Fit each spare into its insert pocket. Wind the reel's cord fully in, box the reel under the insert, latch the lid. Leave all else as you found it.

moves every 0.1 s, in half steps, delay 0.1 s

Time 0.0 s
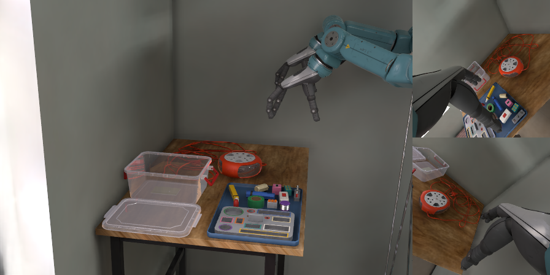C518 R574590675500600500406500533096t515488623i521606624m504606625e669550665 L560590590500600500594500467096t515512623i521394624m504394625e621549520

hold
Rm500498500
Ri498500500m500481499
Ri496500500m500456485
Ri495500500m501444462
Rm502458456
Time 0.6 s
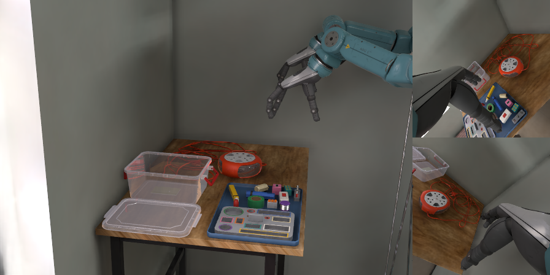C518 R574590675500600500406500533086t515488623i518605624m504573618e669550665 L560590590500600500594500467096t515512623i521394624m504394625e621549520

Ri498500500m502481468
hold
Rm501499493
Rm500500495
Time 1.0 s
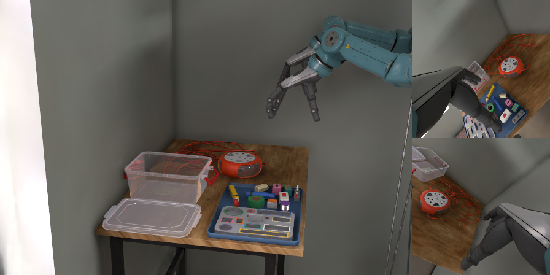C518 R574590675500600500406500533071t515488623i516605624m506543579e669550665 L560590590500600500594500467096t515512623i521394624m504394625e621549520

Lt500501499i500498499
Lt500508497i500491496m500495498
Lt499515492i500485491m500486492
Lt500520488i500478485m500483489
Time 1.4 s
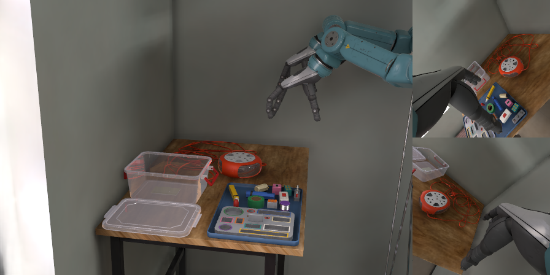C518 R574590675500600500406500533072t515488623i516605624m506544574e669550665 L560590590500600500594500467096t515516622i521392623m504391624e621549520

Lt501517487m500485488
Lt500511490i500489490m500491492
Li500495494m500492493
hold
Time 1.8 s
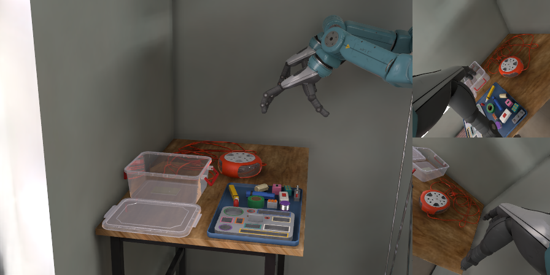C518 R574590675500600500406500533072t515488623i516605624m506544574e669550665 L560590590500600500594500467096t515536608i521372609m504374611e621549520

hold
R505488491500498500500t500506501i499494501e503498507 L500486494500506500500t500500499
R511472478500494500500t500511501i499489501e508496520 L500464485500516500500
R518450460500490500500t500512501i500489501e510498520 L500442474500526500500
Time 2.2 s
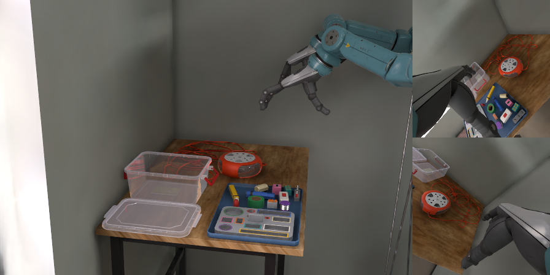C518 R575588674500600500405500532067t515491624i515602625m506544574e670550665 L560588589500600500593500464096t515536606i521371607m504370608e621549519

R525434446500488500500t500513500i500488500e508500508 L500426468500534500500
R529426438500486500500t500512500i500487500 L501418465500538500500
R527426439499486498500t500513500i500487500 L500416463500538500500
R524434447499488498500t500513500i500487500 L500416463499538498500
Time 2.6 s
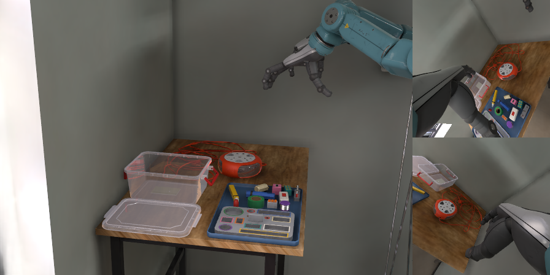C518 R580574663499600500403499523043t515507624i515585625m506544574e672550668 L560573583499600500582500443096t515536606i521371607m504370608e615543508

R521444457499490498500t500504500i500496500 L500416463499538498500
R515460468499492498500t500514499i501487499m500500498 L501416465501538497500
R511472478t500501500i500497500m500500501 L501416465502538499500
R505484487500498500500t500502500m500500501 L500422468500536500500
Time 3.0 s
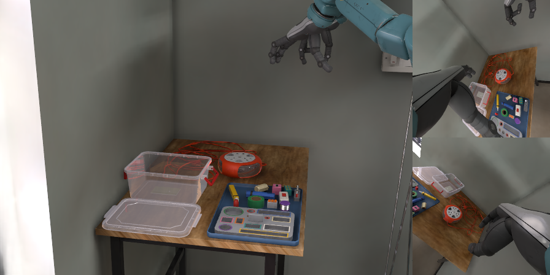C518 R584564654500600500401500517024t515519624i516573625m506544573e670550666 L560555575500600500563500422096t515536606i521371607m504370608e608533497

Rt500505499i500495499m500500501 L499434472499532498500
Rt500501500i500501500 L500450478499524498500
L500466485499516498500
L501480491
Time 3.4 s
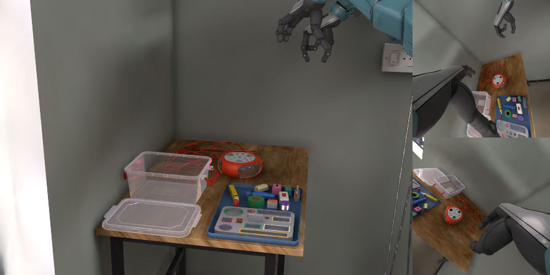C518 R584562653500600500401500516021t515521624i516571625m506543574e669550666 L560543570499600500546500411096t515536606i521371607m504370608e603524491

L498492496502502499500
hold
L500500500500500500500
L500500500
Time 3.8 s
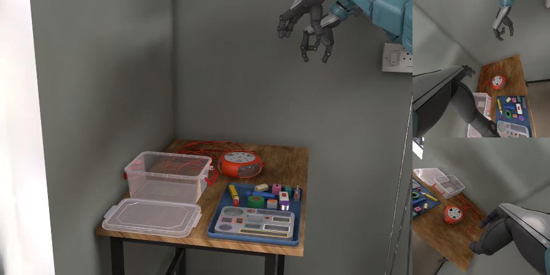C518 R584562653500600500401500516024t515520624i515574625m506543574e669550666 L560541569500600500544500410096t515536606i521371607m504370608e602522490

L500502500
R500506500e500506500 L500508500e499504498
R500516500e500516500 L500518500e497510497
R500528500e499530498 L500528500e496520495
R500538500e499540498 L498536501e496530495
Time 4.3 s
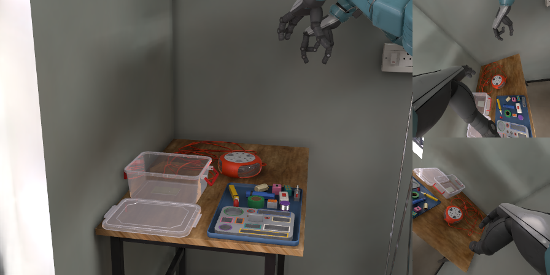C518 R584564653500600500401500516024t515520624i515574625m506543574e669551666 L560543569500600500544500410096t515536606i521371607m504370608e602523489

R500548500e501546497 L498546501e496536495
R500554500e504548498 L500554500e500540494
R500552500e502546499 L500554500e500540494
R500546500e499544498 L500546500e498540496
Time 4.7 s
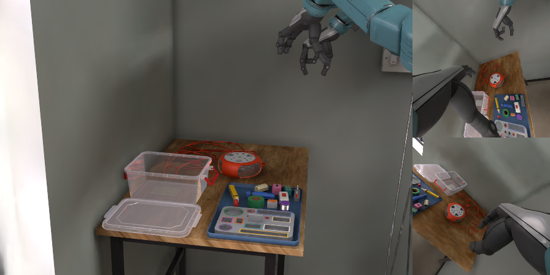C518 R584574653500600500401500516024t515520624i515574625m506543574e670560665 L560552569500600500544500410096t515536606i521371607m504370608e601530488

R500542500e499544498 L500542500e497538497
R500544500e497544499 L500542500e497538497
R500546500e498544501 L500544500e497540497
R500542500e497544499 L500542500e495538498
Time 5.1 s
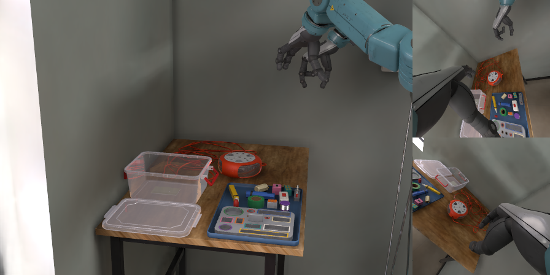C518 R584583653500600500401500516024t515520624i515574625m506543574e670570665 L560562569500600500544500410096t515536606i521371607m504370608e601539487

R500542500e497544499 L500544500499500498500e495538498
R500544500e497544499 L500544500e497538497
R500542500e497544499 L500542500e496538495
R501540502e496544500 L500540500e496538495
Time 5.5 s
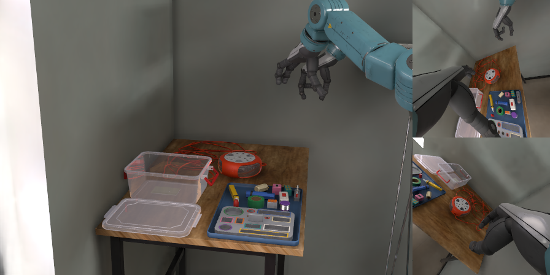C518 R584593653500600500401500516024t515520624i515574625m506543574e670579665 L560571569501600500544500410096t515536606i521371607m504370608e600547487

R500540500e496544500 L500542500e496540495
R500544500e497544499 L500544500e496540495
R500542500e496544500 L500542500e496538495
R500544500e497546499 L500542500e496538495
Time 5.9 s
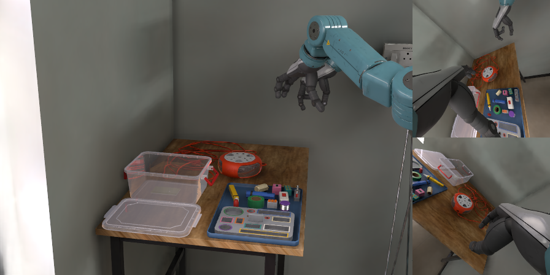C518 R584602653500600500401500516024t515520624i515574625m506543574e669589665 L560580569500600500544500410096t515536606i521371607m504370608e599555486

R500542500e496546500 L500542500e496538495
R500542500e496546500 L500542500e495536493
R500538500e493546499 L500536500e493534494
R500528500e488544498 L500528500e490532496
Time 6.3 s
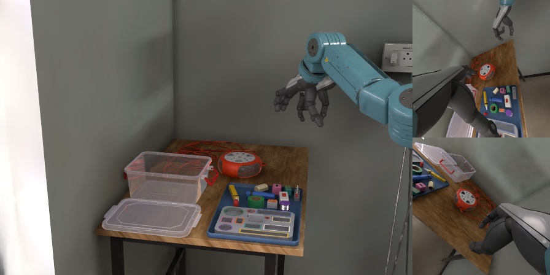C518 R584611653500600500401500516024t515520624i515574625m506543574e669599665 L560589569500600500544500410096t515536606i521371607m504370608e598563485

R500516500e490530497 L500518500e493520494
Re495512498 L500508500501500502500
hold
hold
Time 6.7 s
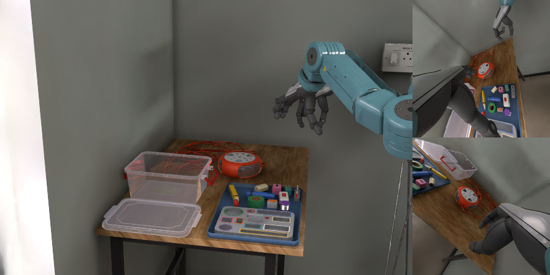C518 R584614653500600500401500516024t515520624i515574625m506543574e667605664 L560593569500600500544500410096t515536606i521371607m504370608e596567484

L500502500
hold
R500502500
B501503501
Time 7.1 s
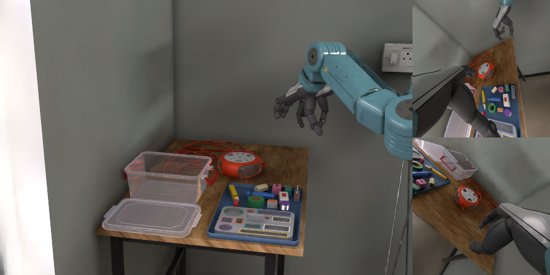C518 R584615653500600500401500516024t515520624i515574625m506543574e667605664 L560593569500600500544500410096t515536606i521371607m504370608e596567484

B505512505
B510525511
B514537516
B518547519
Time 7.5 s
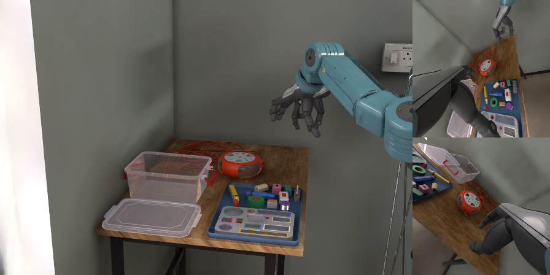C518 R578615646500600500401500514024t515520624i515574625m506543574e662605660 L556593561500600500546500411096t515536606i521371607m504370608e594567478

B520553522
B521556523
B521555523
B520551522
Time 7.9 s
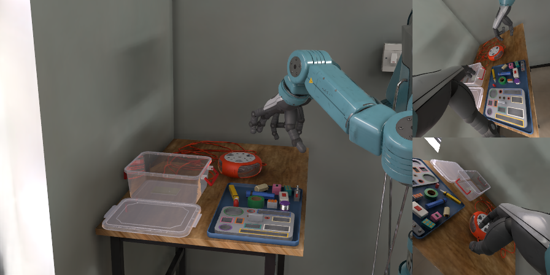C518 R558615619500600500400500507024t515520624i515574625m506543574e642605640 L542593533500600500552500414096t515536606i521371607m504370608e586567454

B517544519
B513535515
B509523510
B504510504
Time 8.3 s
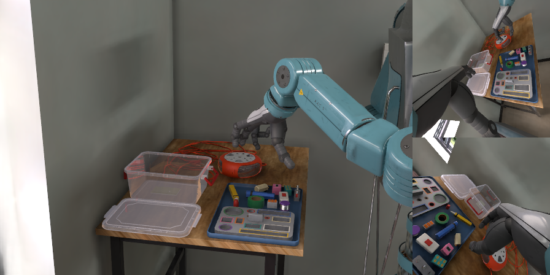C518 R544615597500600500400500502024t515520624i515574625m506543574e626605622 L532594510500600500556500417096t515536606i521371607m504370608e581567433

hold
hold
hold
hold
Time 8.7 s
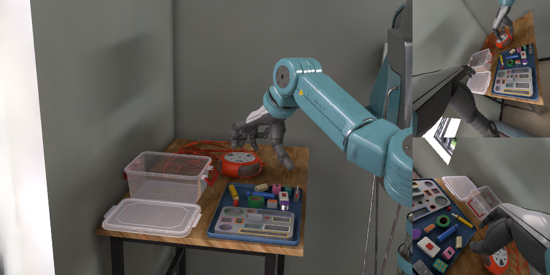C518 R543615597500600500400500502024t515520624i515574625m506543574e624605619 L532593510500600500556500417096t515536606i521371607m504370608e580567430

hold
hold
hold
hold
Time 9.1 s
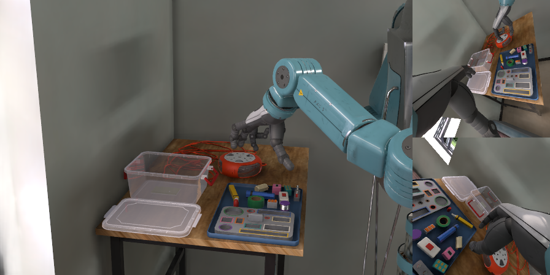C518 R543615596500600500400500502024t515520624i515574625m506543574e624605620 L532593509500600500556500417096t515536606i521371607m504370608e580567430

hold
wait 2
R497512486500490500500t500498500i500502500e498496516
R490526471500478500500t500494500i500506500
R487536464500470500500
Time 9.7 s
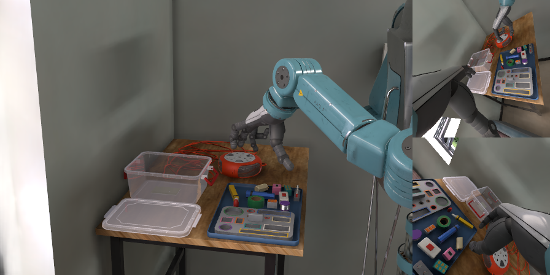C518 R543616595500600500400500499024t515520624i515574625m506543574e623605621 L532593509500600500556500417096t515536606i521371607m504370608e580567430

R487538458498468501500
R487538458499466503500
R487540458499466503500
R487540458498466501500
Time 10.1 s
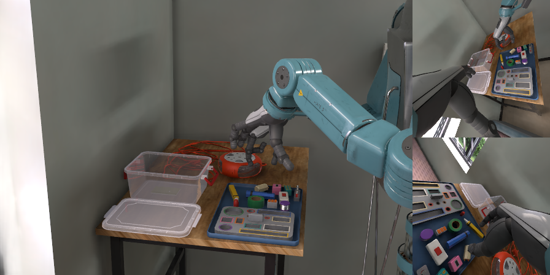C518 R540623587500600500403500476032t515514624i515580625m506543574e622604622 L532593509500600500556500417096t515536606i521371607m504370608e580567430

R487538458498466501500
R487536462500470500500
R488532466500474500500
R491524473498478501500
